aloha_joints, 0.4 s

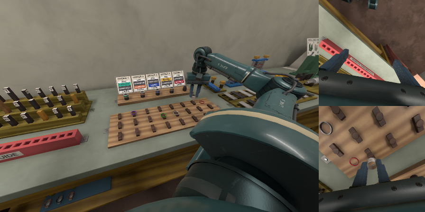R joints 84 100 -70 94 -88 104 -134, 301 -585 41, 1 0 -100, 78 63 0, 23. L joints 142 37 -116 91 129 -98 47, 427 196 207, 0 0 -100, 0 100 0, 110. Torso joints 335. Base. Head -48 35. Camera 88 -65 334, 55 -60 -57, -74 -67 0
[2.476, 0.652, -2.027, 1.596, 2.258, -1.711, 0.829, 1.00, 1.468, 1.754, -1.218, 1.648, -1.532, 1.815, -2.344, 0.21, 0.335, 0.000, 0.000, 0.000, -0.830, 0.611]

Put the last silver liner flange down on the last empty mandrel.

[2.475, 0.652, -2.027, 1.596, 2.258, -1.711, 0.829, 1.00, 1.516, 1.438, -1.093, 1.156, -1.757, 1.949, -2.566, 0.19, 0.334, 0.000, 0.000, 0.001, -0.829, 0.611]
